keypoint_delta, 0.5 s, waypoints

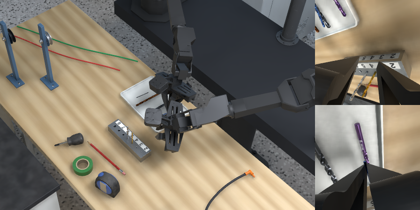R 81 1337 1089, -19 93 -32, 70 -10 -71, 2. L 43 1306 972, -49 80 34, -8 35 -93, 22. Camera 1383, 3 77 64, 100 -3 0

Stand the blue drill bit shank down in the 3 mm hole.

R499513497485465436483465448 L499509493542492571543476551
